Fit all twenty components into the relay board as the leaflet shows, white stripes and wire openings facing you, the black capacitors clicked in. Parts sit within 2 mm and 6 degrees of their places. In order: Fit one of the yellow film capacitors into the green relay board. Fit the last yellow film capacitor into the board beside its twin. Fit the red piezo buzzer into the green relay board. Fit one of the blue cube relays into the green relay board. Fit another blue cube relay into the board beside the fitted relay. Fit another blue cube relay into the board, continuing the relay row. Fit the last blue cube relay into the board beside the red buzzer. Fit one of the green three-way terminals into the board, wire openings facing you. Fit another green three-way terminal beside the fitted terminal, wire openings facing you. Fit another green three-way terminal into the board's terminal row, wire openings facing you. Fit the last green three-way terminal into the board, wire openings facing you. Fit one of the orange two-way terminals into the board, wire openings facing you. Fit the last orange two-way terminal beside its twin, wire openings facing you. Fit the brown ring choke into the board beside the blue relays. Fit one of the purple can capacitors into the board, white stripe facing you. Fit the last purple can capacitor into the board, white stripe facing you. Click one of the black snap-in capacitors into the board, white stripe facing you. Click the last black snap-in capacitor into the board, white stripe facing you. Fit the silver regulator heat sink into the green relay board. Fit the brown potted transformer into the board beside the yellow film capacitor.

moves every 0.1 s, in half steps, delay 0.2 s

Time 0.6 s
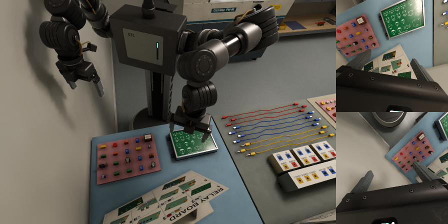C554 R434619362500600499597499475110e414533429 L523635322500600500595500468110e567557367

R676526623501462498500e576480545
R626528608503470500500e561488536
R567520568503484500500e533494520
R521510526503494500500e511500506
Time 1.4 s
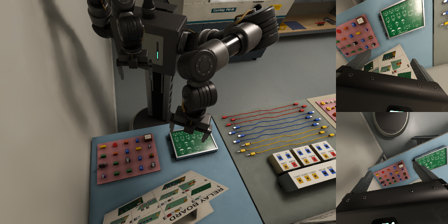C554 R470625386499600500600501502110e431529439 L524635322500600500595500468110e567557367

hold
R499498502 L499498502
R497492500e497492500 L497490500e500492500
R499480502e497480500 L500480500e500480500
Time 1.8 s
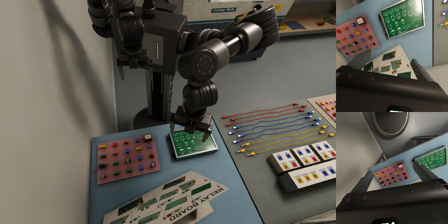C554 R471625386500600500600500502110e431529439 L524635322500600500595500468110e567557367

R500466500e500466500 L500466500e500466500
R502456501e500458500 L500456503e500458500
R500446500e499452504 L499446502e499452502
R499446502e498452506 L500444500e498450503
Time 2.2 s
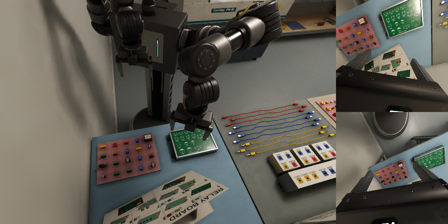C554 R471620386500600500600500502110e431525439 L524630322500600500595500468110e567553367

R497450500e498454503 L498450499e498452503
R500456500e499456502 L500456500e500456500
R500456500e500456500 L500456500e500456500
R501458498e501456498 L500458500e501456498
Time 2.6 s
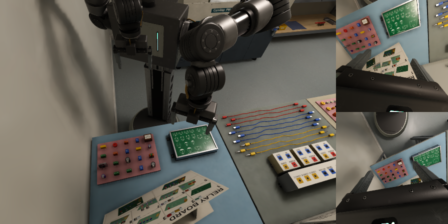C554 R471609387500600500600500502110e431516440 L524620322500600500595500468110e567543367

R500458500e500456500 L499458502e500456500
R500456500e500456500 L499456502e500456500
R499454502e499456502 L500454500e500456500
R499458502e500456500 L500458500e501458498
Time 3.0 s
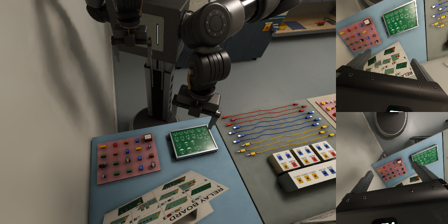C554 R471599386500600500600500502110e431505440 L524610322500600500595500468110e567532367

R500456500e500456500 L500456500e500456500
R500456500e500456500 L500456500e500456500
R500456500e500456500 L500456500e500456500
R500456500e500456500 L499456502e500456500
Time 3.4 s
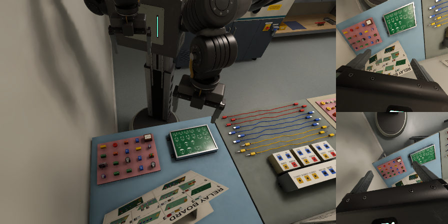C554 R471591386500600500600500502110e431498440 L524602322500600500595500468110e567526367

R500456500e500456500 L499456502e500456500
R500458500e498456499 L499458502e501458498
R499468502e501458496 L500466500e502462497
R500478500e502468494 L500478500e502472497
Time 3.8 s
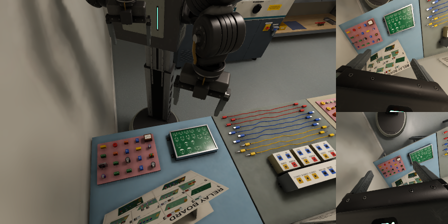C554 R471583386500600500600500502110e431489440 L524593322500600500595500468110e567516367

R500490500e502484497
hold
hold
hold
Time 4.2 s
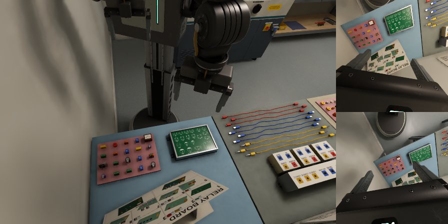C554 R471579386500600500600500502110e431483439 L524589322500600500595500468110e567511367

hold
B500500499
L500498500 B500500492
B500500479
B500500463
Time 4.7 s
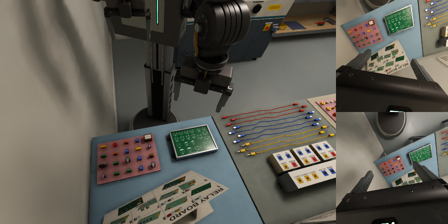C554 R471579386500600500600500502110e431483439 L524589322500600500595500468110e567511367

R494500501 L493498500 B500500449
B500500437
L492498501 B500500429
B500500424
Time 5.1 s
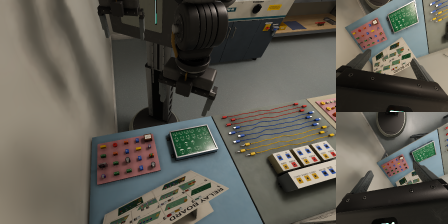C554 R463579388499600500600501493110e428483444 L510589319500600500592500460110e557511360

R499498502 B500500423
L500500503 B500500425
B500500430
B500500437
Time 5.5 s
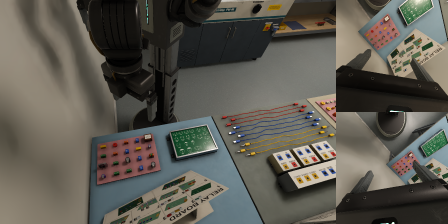C554 R444579395500600500596500473110e423483456 L476589317500600500581500441110e531511347

R502500501 L503498500 B500500448
B500500462
B500500478
R506498499500500500500
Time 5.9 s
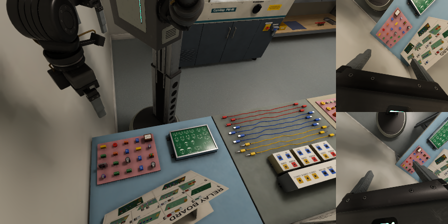C554 R430579403500600500590500456110e420483468 L447589322500600500569500428110e506511341

R507500498 L507500498
L507500498
R501500498
hold
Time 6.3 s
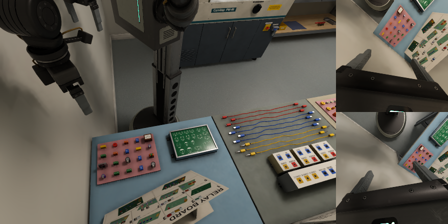C554 R428579406500600500588500452110e420483471 L442589323500600500566500425110e501511340

hold
hold
hold
hold
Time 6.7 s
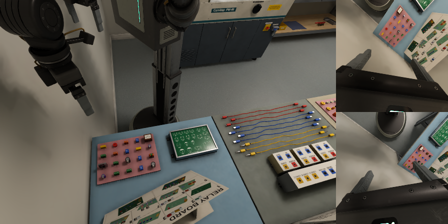C554 R428579405500600500588500452110e420483470 L442589323500600500566500425110e502511340

L500506500500502500460
L498516503500502500460
L492532507500504500460
L490546510499506502460
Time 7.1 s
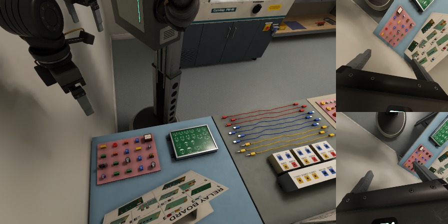C554 R428579405500600500588500452110e420483470 L442589323500600500566500425110e502511340

L487562510499510502460
L488574513499512502460
L485582514499514502466
L484586515499514502500e483554472
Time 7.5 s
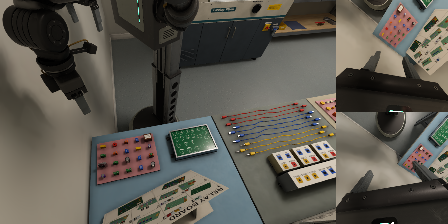C554 R428579405500600500588500452110e420483470 L440598325499600499563500422054e501516337

L484586515499514502500e481558473
L484586515500514503500e483564472
L484584515500514503500e481566476
L486586515499512502500
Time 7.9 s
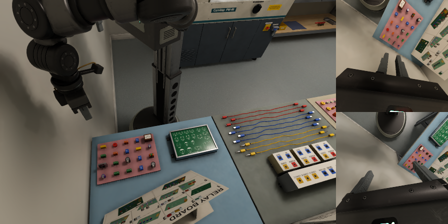C554 R428579405500600500588500452110e420483470 L437618328499600499554500416020e496529330

L486584515498512503500
L484584515498514503500
L482584517499514502500
L484586515499514502500
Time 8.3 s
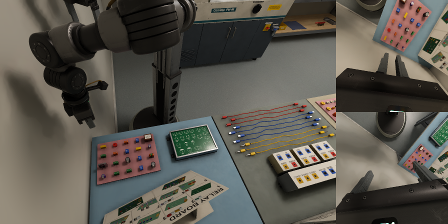C554 R428579405500600500588500452110e420483470 L434635331497600498546500411020e491541327

L484586515500514503500
L484586515500514503500e476570495
L484584515498512503500
L485586514498512503500
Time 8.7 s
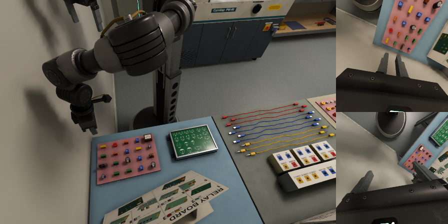C554 R428579405500600500588500452110e420483470 L431650333496600498538500407020e486550326

L485584514500512503500
L485584514500512503500
L489580512499510502500e485572506
L491572508499508502500e487564508
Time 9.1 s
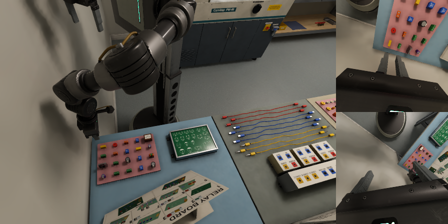C554 R428579405500600500588500452110e420483470 L428668336494600499529500404020e481564327

L496560505
L498546503499502502500
L499530502499502502500
L499516502
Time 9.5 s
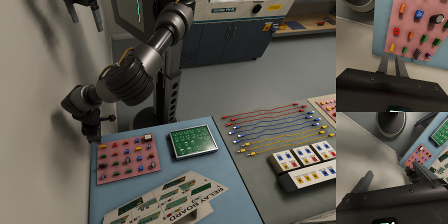C554 R428579405500600500588500452110e420483470 L426684338493600499524500403020e477578329

L499508502
hold
hold
hold
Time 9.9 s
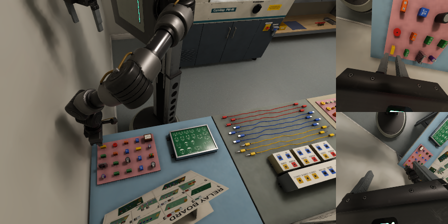C554 R428579405500600500588500452110e420483470 L425688338493600498523500403020e477580329

L501510498
L500520497
L501534498
L498542499
L500546500
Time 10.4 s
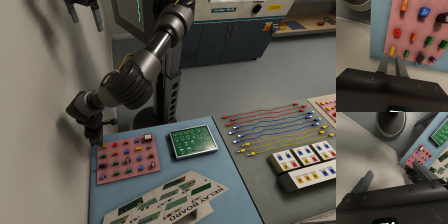C554 R428579405500600500588500452110e420483470 L425690338493600498523500403020e476582330

L500540500
L500528503
L500516503500500500487
hold
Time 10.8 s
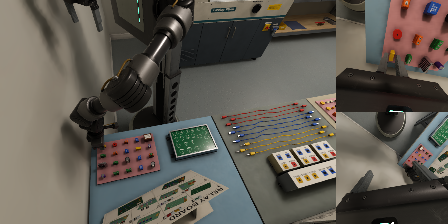C554 R428579405500600500588500452110e420483470 L425699338493600499523500403020e475589331

hold
hold
L500498500
L500486500
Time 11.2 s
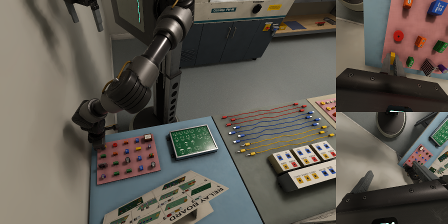C554 R428579405500600500588500452110e420483470 L425700338493600499523500403010e475589332

L501470498e503472492
L510454500500506500500
L524448505500516500500
L546462509500532500500e548476476
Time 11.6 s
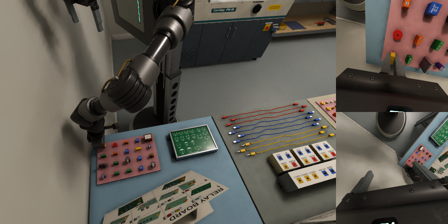C554 R428579405500600500588500452110e420483470 L426695338493600499522500402010e476585330

L569484512500546500500e564494475
L592498517500560500500
L607500518500570500500e595498474
L616500520500576500500e600496478
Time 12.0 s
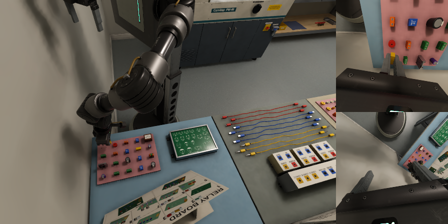C554 R428579405500600500588500452110e420483470 L436690340493600500498500400010e484581326

L619502522501578498500e605504484
L616500522501580498500e604506491
L616500522501580498500e611508496
L617500521500580500500e610506503
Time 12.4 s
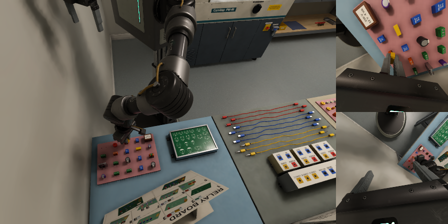C554 R428579405500600500588500452110e420483470 L459690344494600504448500415010e504581322

L616500520500578500500e608504509
L617500521500578500500e609500515
L617500521500578500500e604498521
L617500521500580500500
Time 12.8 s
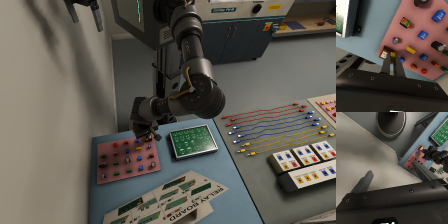C554 R428579405500600500588500452110e420483470 L483690348497600506411500455010e526582322

L617500521500580500500
L618500519500578500500e604490541
L618500519501578498500
L617500518501578498500
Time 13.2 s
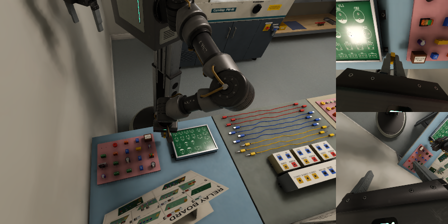C554 R428579405500600500588500452110e420483470 L510690352501600507401500515010e553580329

L616500520500580500500
L616500520500580500500
L616498520500580500500
L608498516500572500500
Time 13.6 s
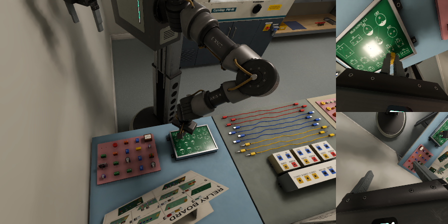C554 R428579405500600500588500452110e420483470 L531690355505600506420500560010e567577337

L599500515500566500500e552460544
L582500512500556500500e534464531
L564500508500546500500
L542502507500532500500
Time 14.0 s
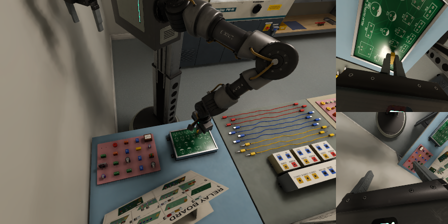C554 R428579405500600500588500452110e420483470 L552690359507600503457500590010e582570348

L525502504500520500500
L512504504
hold
Re500502500 Le493498492
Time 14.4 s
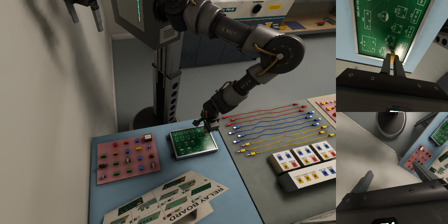C554 R428579405500600500588500452110e420482470 L561691360508600502477500597010e585565352

L498500499
hold
L498500499
hold
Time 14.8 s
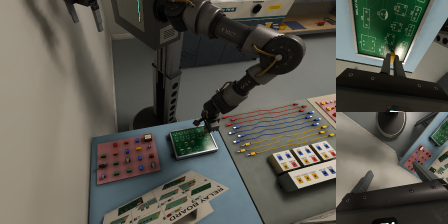C554 R428579405500600500588500452110e420483470 L561691360508600502477500597010e584565351

hold
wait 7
L497506500
L497510500
L497510500
